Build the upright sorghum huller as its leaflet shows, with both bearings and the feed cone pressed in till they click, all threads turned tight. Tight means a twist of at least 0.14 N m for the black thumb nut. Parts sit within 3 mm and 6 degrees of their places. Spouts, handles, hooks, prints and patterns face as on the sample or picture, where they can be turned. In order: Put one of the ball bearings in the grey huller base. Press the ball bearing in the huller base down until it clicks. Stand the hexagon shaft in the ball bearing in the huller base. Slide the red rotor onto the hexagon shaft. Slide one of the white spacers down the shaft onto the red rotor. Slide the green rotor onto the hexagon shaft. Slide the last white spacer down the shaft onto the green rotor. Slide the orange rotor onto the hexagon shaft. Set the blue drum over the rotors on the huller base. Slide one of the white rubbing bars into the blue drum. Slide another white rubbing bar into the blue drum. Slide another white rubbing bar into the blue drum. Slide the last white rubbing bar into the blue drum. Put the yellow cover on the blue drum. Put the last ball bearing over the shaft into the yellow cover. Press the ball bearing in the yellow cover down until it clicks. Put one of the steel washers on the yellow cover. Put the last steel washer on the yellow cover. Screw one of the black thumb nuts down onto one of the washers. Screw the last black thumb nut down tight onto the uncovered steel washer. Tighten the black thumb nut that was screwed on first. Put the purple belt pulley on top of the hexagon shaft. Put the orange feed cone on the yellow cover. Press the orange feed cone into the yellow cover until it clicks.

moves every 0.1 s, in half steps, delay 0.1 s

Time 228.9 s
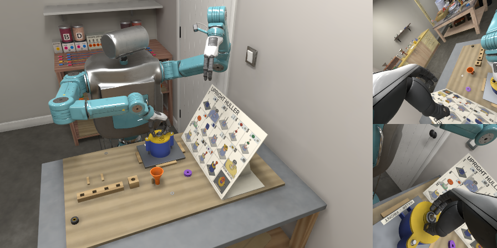C534 R471686511500600500585500553036t515520625i524571626m506571625e382639481 L524608505500600500514500599068t515495624i523412626m507412625e541618567

Rm500501500
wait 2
R500496500
R500492500
R498488500
R497486497
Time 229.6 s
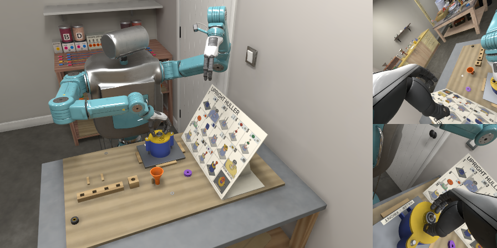C534 R471685511500600500585500553039t515520625i524573626m506574625e382638481 L524608505500600500514500599068t515495624i523412626m507412625e541618567

R497490497
hold
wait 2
Rt500507500i500494500m500494500
Rt500512500i500488500m500488500
Rt500513500i500487500m501488500
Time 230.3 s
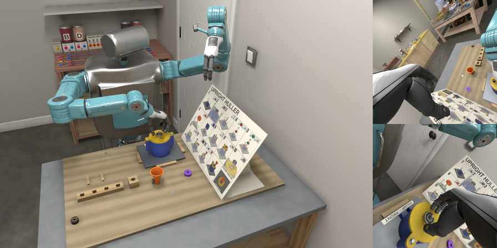C534 R471683510500600500585500553036t515521625i524572626m506573626e382638481 L524608505500600500514500599068t515495624i523412626m507412625e541618567

Rt500503499i500498499m500499499
Rt501507498i499497499m500497499
Rt500503500i500497500m500496500
Rt500503500i500497500m500497500
Rt500505499i500497499m500497499
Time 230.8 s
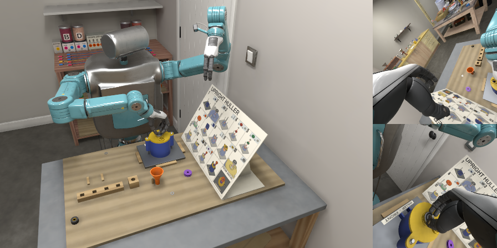C534 R471683510500600500585500553013t516534624i523561625m506562625e382638481 L524608505500600500514500599068t515495624i523412626m507412625e541618567

Rt500499500i500499500m500499500
Rt500502499i500499500m500498500
Rt500498501i500500501m500499501
Rt500501500m500499500
Rt500505499i500498499m500498499
Rt500499500i500499500m501500500
Rm500501500
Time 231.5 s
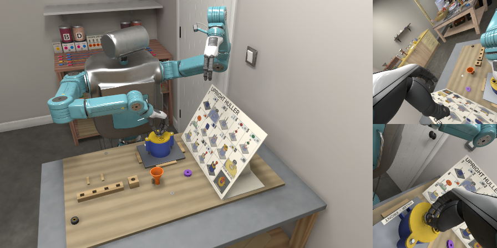C534 R471683510500600500585500553007t516537624i524558625m506558625e382638481 L524608505500600500514500599068t515495624i523412626m507412625e541618567

Ri500501501
hold
hold
R500502500
R500506500
R500510498
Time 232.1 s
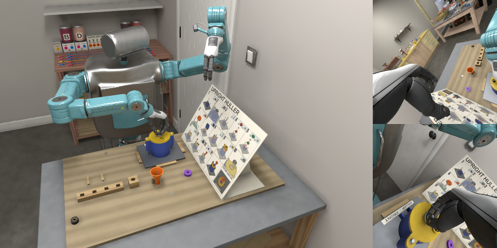C534 R471683510500600500585500553009t515535624i524559626m506559625e382638481 L524608505500600500514500599068t515495624i523412626m507412625e541618567

R499514496500500502500
R499516496
R497522495
R497526493i500501500
R496530491
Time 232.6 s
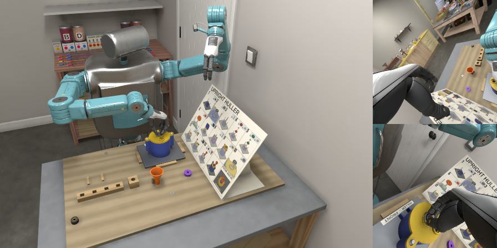C534 R471684510501600501585499553009t515534624i523557625m506559625e382639481 L524608505500600500514500599068t515495624i523412626m507412625e541618567

R496532491i501502500
Rt500502500i500499500m500499500
R496526493t500506499i500498500m500498500
R497518495
R499508498m500498499
R498498500
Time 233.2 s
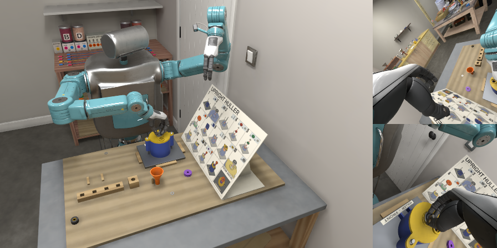C534 R471684510501600501585499553008t516535624i524558625m506559625e381639481 L524608505500600500514500599068t515495624i523412626m507412625e541618567

R500494502t500505498i499496499m500498499
R500494502t500503499i499498499m500499500
Rt500496501i500501501m500501501
hold
Rt500497501
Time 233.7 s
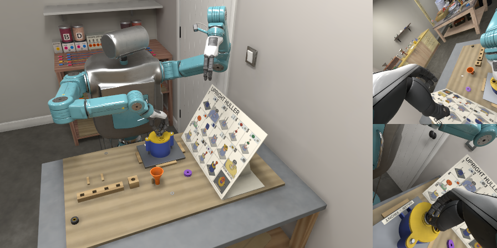C534 R471683510500600500585500553004t515538623i523556625m506558624e382638481 L524608505500600500514500599068t515495624i523412626m507412625e541618567

R500498500i500502500
R501490496t500499500m500501500e500488502
R502484492
hold
hold
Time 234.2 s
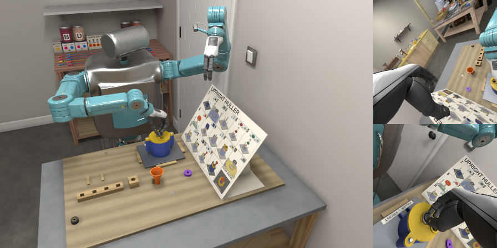C534 R471681509500600500585500553009t515535624i524559625m506559625e382636481 L524608505500600500514500599068t515495624i523412626m507412625e541618567

R508488473
R514478450
R513486454
R506504473
R503506488
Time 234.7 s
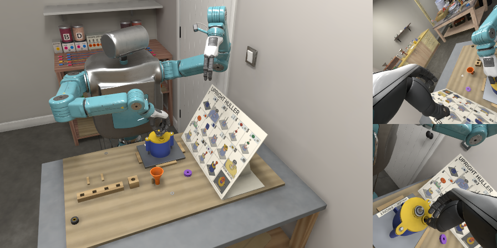C534 R473678502499600500585500553009t515535624i524559625m506559625e383637481 L524608505500600500514500599068t515495624i523412626m507412625e541618567

hold
hold
hold
R500502500t499495502i500507502m500497498
Rt499481503i499522503m499487486
Rt500470502i495532502m499483467
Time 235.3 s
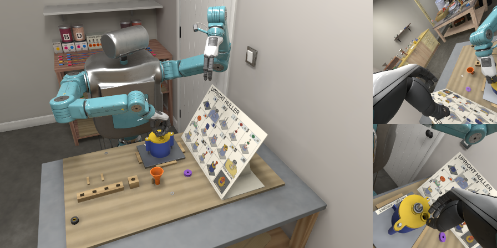C534 R473679501500600500585500553013t515532625i524563627m506557623e384637481 L524608505500600500514500599068t515495624i523412626m507412625e541618567

R500500500t501462498i493535497m499490459
Rt501470496i495525495m501497469
Ri496514496m501500485
Rm501499494
Rm500501496
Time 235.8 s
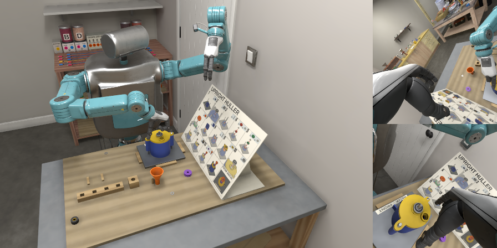C534 R473679500500600500585500553068t515490624i517602625m506542578e384637481 L524608505500600500514500599068t515495624i523412626m507412625e541618567

R500500498t500502501i499496501
R503498486500502500500t500508501i499489501m500501498
R508498473500506500500t500511501i500489501
R514496450500522500500t500513501i500488496
R520494433500540500500i500489489e498486501
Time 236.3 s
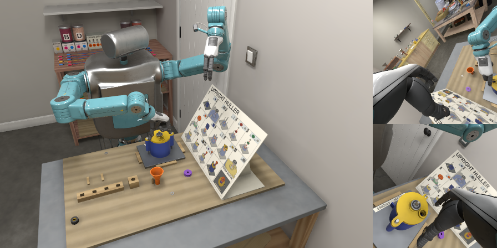C534 R474679497499600500586500550057t515496624i515593625m506544574e384638481 L524608505500600500514500599068t515495624i523412626m507412625e541618567

R520494424500552500500i501487483e493474503
R520494424498558500500t500501497i501490486
R521494427498560500500t500504493i501490493
R521494427499560498500t500509486i501490498
R521498427499560498500t500511484i500495500
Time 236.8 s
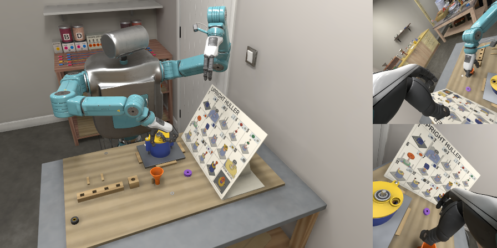C534 R479677477499600500600501504037t516507621i517574608m506544574e384632482 L524608505500600500514500599068t515495624i523412626m507412625e541618567

R519502426500560500500t500510488i500495500
R521510427500560500500t501509494e532482514
R520518431498560500500t501508498e538486515
R517530434498560500500t501504499i500499500e541494516
R516540440498560500500
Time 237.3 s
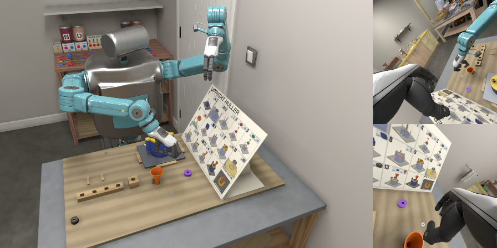C534 R484679458500600500587500451018t517522607i517567608m506543574e391628485 L524608505500600500514500599068t515495624i523412626m507412625e541618567

R514554450500560500500t500503500
R512564460500560500500t500500499
R509570471498560500500t500501499i501497499m500500499e553542519
R506576481498560501500t500501500i500500499m500500501e553564521
R504580491500556500500t500501500i500499499m500501500e550572522
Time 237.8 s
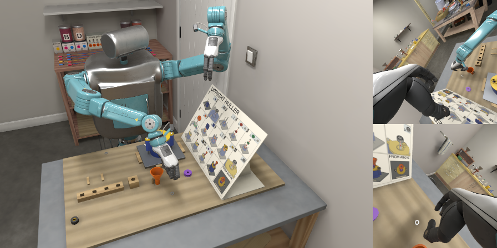C534 R487694447500600500550500413015t517524606i518566607m506543574e404634490 L524608505500600500514500599068t515495624i523412626m507412625e541618567

R503580497500550500500t500503499i500497499m500500498e547574527
R500566500498534500500t501501500i500501501m500500499e532560522
R500550502498516501500m500500501e519546517
R500528500t500500501e506528508
R500516500500500500500m500500501e501518502
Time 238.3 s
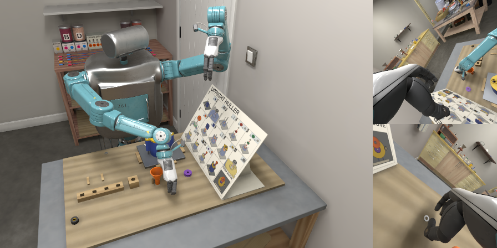C534 R488711446500600500521500402014t518527606i517567608m506544574e414650495 L524608505500600500514500599068t515495624i523412626m507412625e541618567

Re498512500
R500502500
hold
hold
hold
R500510500
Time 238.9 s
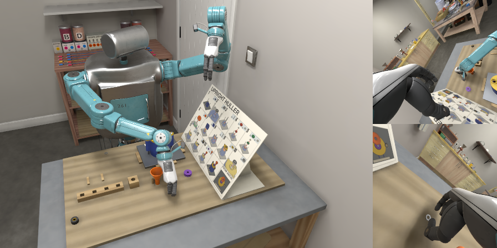C534 R488712446500600500521500402014t517527607i517567608m506544574e414653495 L524608505500600500514500599068t515495624i523412626m507412625e541618567

R500518500
R500524500e503522505
R500522500e503524505
R500518500
R500510500
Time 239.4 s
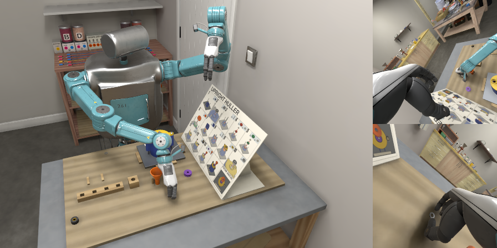C534 R488717446500600500521500402014t517527607i517567608m506544574e414657496 L524608505500600500514500599068t515495624i523412626m507412625e541618567

hold
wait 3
R500502500t500505500i500495500
hold
Ri500495500
Ri501495500
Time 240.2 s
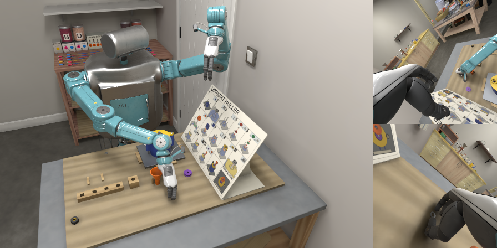C534 R488718446500600500521500402009t517530607i518564608m506544574e414658497 L524608505500600500514500599068t515495624i523412626m507412625e541618567

Ri500495500
Rt500501500i500495500
Rt500503500i500495500
R500502500t500503500i500495500
Rt501500500i500499500
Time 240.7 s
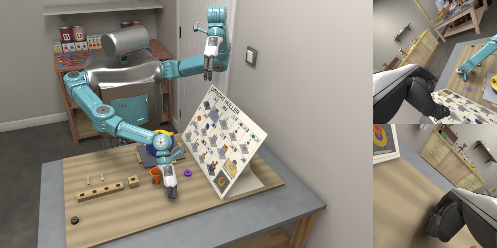C534 R488718446500600500521500402003t517533607i518558608m506544574e414658497 L524608505500600500514500599068t515495624i523412626m507412625e541618567

Rt501501498i501498498m500500499
Rt501503498i501497498m500500497
hold
Ri500496499m500500497
Rm500500497
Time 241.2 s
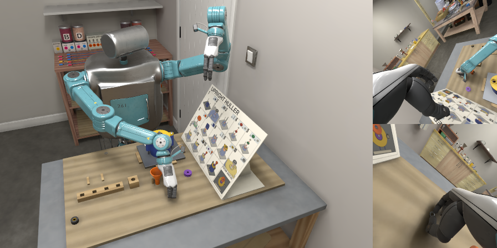C534 R488718446500600500521500402003t518533607i519558608m506544572e414658497 L524608505500600500514500599068t515495624i523412626m507412625e541618567

Rt500503498m500500497
hold
Rm500500497
R500500500
R500490500
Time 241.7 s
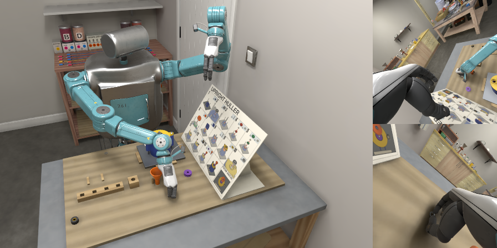C534 R488718446500600500521500402002t518533607i518558608m506544568e414658497 L524608505500600500514500599068t515495624i523412626m507412625e541618567

R500476502i501496498m500501498
R499452506500498500500
R499432514500494500500
R499420531500488500500
R499422549502482500500
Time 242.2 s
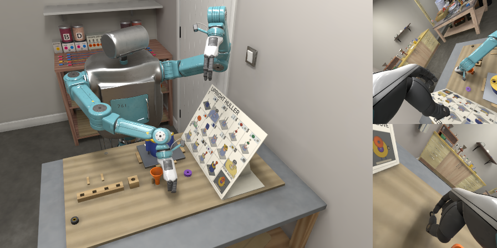C534 R488709447500600500523500403003t518533606i519558608m506545565e412653494 L524608505500600500514500599068t515495624i523412626m507412625e541618567

R497434567502480500500e465458475
R496446579500480500500
R494460587500480500500
R495468591502480500500
R495476593501480502500
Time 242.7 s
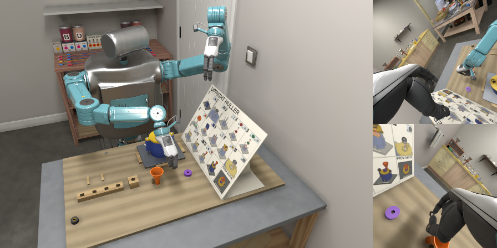C534 R487692465501600499539499408003t518533606i519558608m506545565e403644488 L524608505500600500514500599068t515495624i523412626m507412625e541618567

R496482596501480502500e496484499
R496484598502480500500e498484500
R496484598502480500500e503486503
R494484595502480500500e509490506
R496484596500480500500e514488509
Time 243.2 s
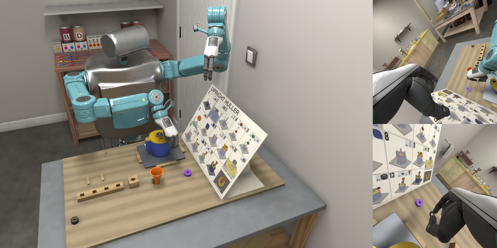C534 R486687490500600500555500417003t518533606i519558608m506545565e402640487 L524608505500600500514500599068t515495624i523412626m507412625e541618567

R495486591500482502500
R496490585501486502500
R497496565502490500500
R498504543
R499508520
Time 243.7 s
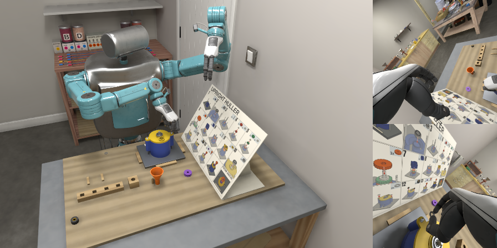C534 R485684512500600500566500425003t518533606i519558608m506545565e407638490 L524608505500600500514500599068t515495624i523412626m507412625e541618567

R500508508
hold
hold
Rt499502499i501495497
hold
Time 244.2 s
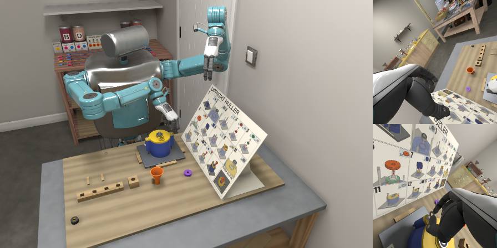C534 R485685515500600500567500426003t518533606i519558608m506545565e408639491 L524608505500600500514500599068t515495624i523412626m507412625e541618567

hold
R500504500
R499508498499500498500
R499510498497500495500
R497510497497500495500
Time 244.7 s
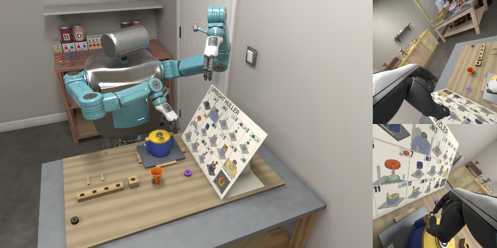C534 R485686515501600500567499426003t517533607i519557608m506545565e407640491 L524608505500600500514500599068t515495624i523412626m507412625e541618567

R498510500497500495500
R498512500497500495500
R499510498497500497500
R499508498
R500506500
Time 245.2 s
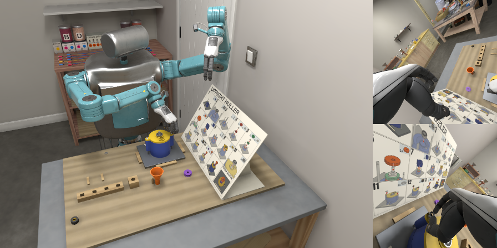C534 R484689514505600497567495426003t517533607i519557608m506545565e406641490 L524608505500600500514500599068t515495624i523412626m507412625e541618567

R500506500
R500506500
R500506500
R500506500
R500506500
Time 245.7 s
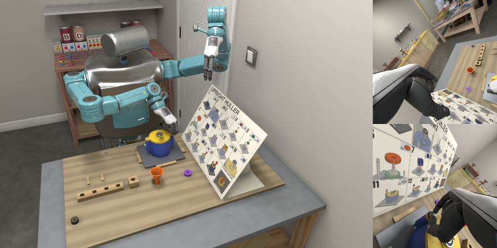C534 R484690514505600497567494426003t517533607i519557608m506545565e406642490 L524608505500600500514500599068t515495624i523412626m507412625e541618567

hold
hold
Rt500501500i500498499
Rt500500501i500499500
Rt500499500i500501500
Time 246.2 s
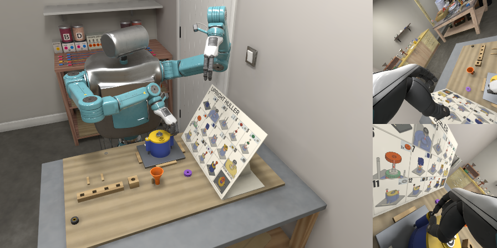C534 R484691514505600497567494426003t517533607i519557608m506545565e406642490 L524608505500600500514500599068t515495624i523412626m507412625e541618567

Rt500498500i500502500
Rt500497500i500503500
Rt500496501i500504500
Rt500491502i499508500m500499504
Rt500490502m500500506
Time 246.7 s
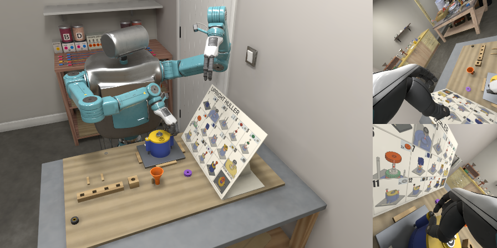C534 R484691514505600497567494426006t517531606i519560608m506545565e406643490 L524608505500600500514500599068t515495624i523412626m507412625e541618567

Rm500499507
Rt500494500m500500505
Rm500500503
Rm500500502
Rt500499500
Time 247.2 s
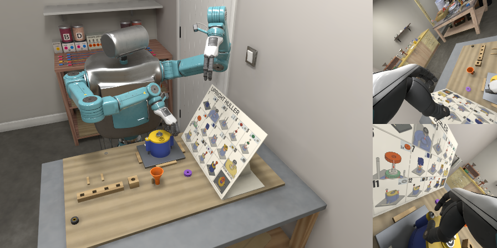C534 R484691514504600497567495426018t517523606i518567608m506544573e406642490 L524608505500600500514500599068t515495624i523412626m507412625e541618567

hold
R500496500t500500499
R498484500t500501500e500484500
R487464503500494500500t500502501e485474492
R465448510500486500500t500504501e467468484
R441448517500472500500
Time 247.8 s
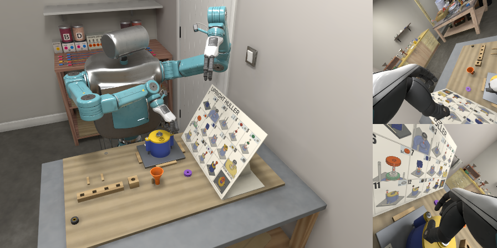C534 R482686515504600497569495428016t517524606i518567608m506544574e405640490 L524608505500600500514500599068t515495624i523412626m507412625e541618567

R424462519500456502500
R415484513501444502500
R411506504501440502500
R410524498501440502500
R413534494501442504500
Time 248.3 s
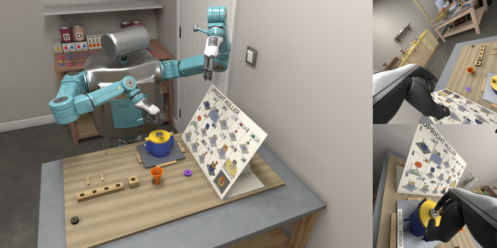C534 R462681518505600499593495464014t517526606i518567608m506544574e383638481 L524608505500600500514500599068t515495624i523412626m507412625e541618567

R416538491501442504500
R419542487501442502500e377528508
R419544485501440502500
R421546486500440502500
R422548484500440502500
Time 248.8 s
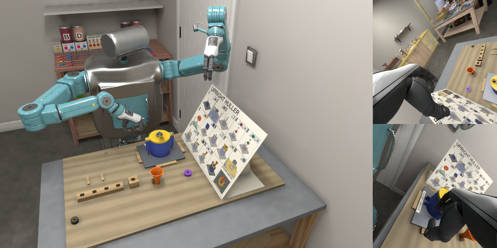C534 R440691516503600501599497516014t517526606i518567608m506544574e351647481 L524608505500600500514500599068t515495624i523412626m507412625e541618567

R422548484497440503500
R422548484497440503500
R424548484498440501500
R424546484498444501500
R423546486498450501500
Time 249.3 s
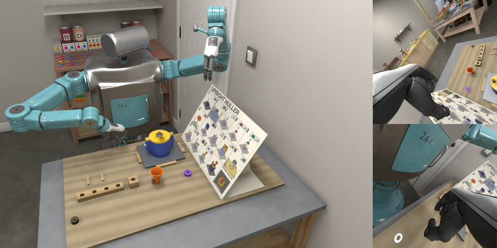C534 R419704512501600500578499563014t517526606i518567608m506544574e332653489 L524608505500600500514500599068t515495624i523412626m507412625e541618567

R433540488500464502500
R451530491500480502500
R469518493
R484510496
R492504498
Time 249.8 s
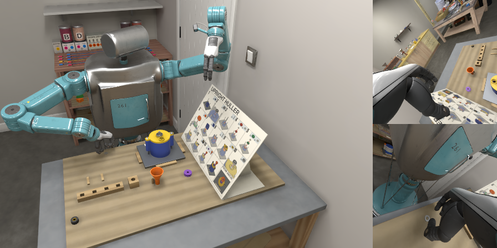C534 R406712509500600500562500578014t517526606i518567608m506544574e324656494 L524608505500600500514500599068t515495624i523412626m507412625e541618567

R498502500
hold
hold
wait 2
R500510500
R500518500
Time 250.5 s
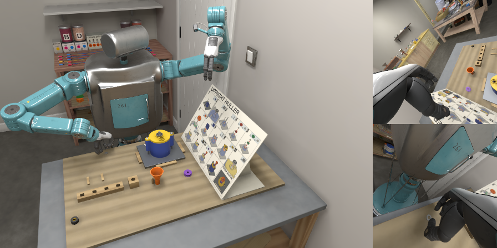C534 R405712509500600500562500578014t517526606i518567608m506544574e323656495 L524608505500600500514500599068t515495624i523412626m507412625e541618567

R500522502
R500522500
R500518500
R500512500
hold
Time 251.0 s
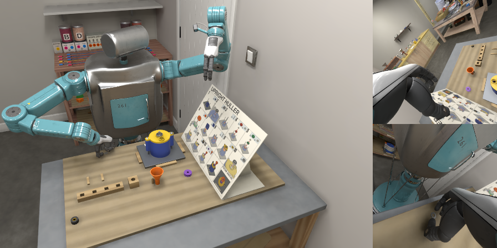C534 R405718509500600500562500578014t517526606i518567608m506544574e323658495 L524608505500600500514500599068t515495624i523412626m507412625e541618567

R500502500
Ri499500500
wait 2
Rt500504500i500496501
hold
Rt501504500i501496500
Rt501503500i501495500
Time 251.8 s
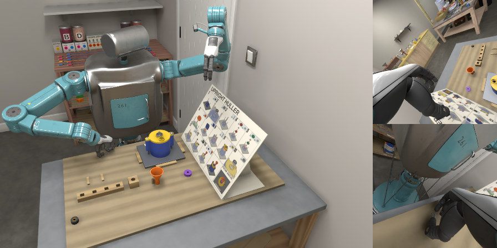C534 R405718509500600500562500578009t517530606i518564608m506544574e323658495 L524608505500600500514500599068t515495624i523412626m507412625e541618567

Rt500502500i500495500
Rt500502500
Rt500502500i500496501
Rt500503500i501495500
Rt500500499i500499499
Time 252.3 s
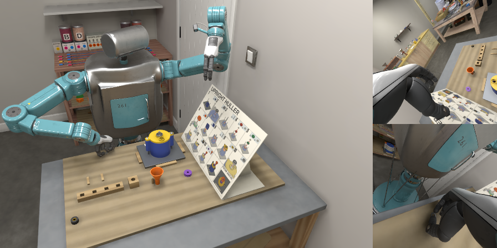C534 R405718509500600500562500578003t518533607i518559608m506544574e323658495 L524608505500600500514500599068t515495624i523412626m507412625e541618567

Rt500502498i500498498m500500498
Ri500498498m500500497
Rt501504498i501497499m500500497
Rm500500497
Rm500500497
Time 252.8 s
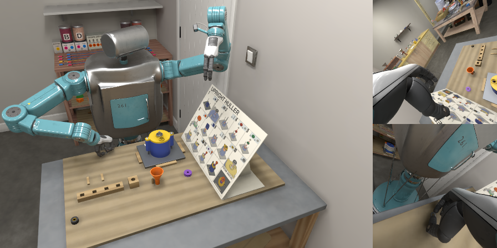C534 R405718509500600500562500578003t518533606i519558607m506544571e323658495 L524608505500600500514500599068t515495624i523412626m507412625e541618567

Rm500500497
R500498500m500500497
R500490500
R504476501500498500500m500500497
R521458499500494500500
